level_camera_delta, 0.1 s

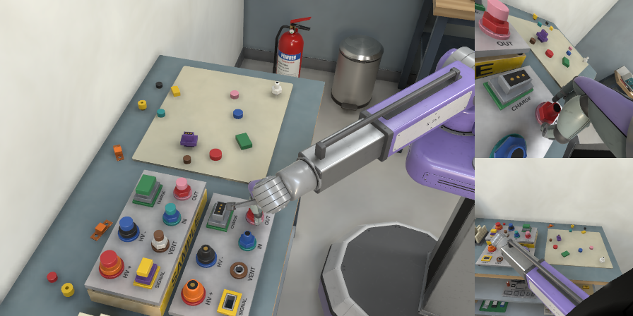R 56 1033 797, 0 100 0, -7 0 100, 25, tips 14 16 122, 16 80 123, 7 34 80, -8 30 71, -17 31 62. Base. Camera 1086, 1 72 69, 100 -1 0

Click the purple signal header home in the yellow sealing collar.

R500500500500500500501t500500500i499499500m500502506r500501503l500500506 B500500500
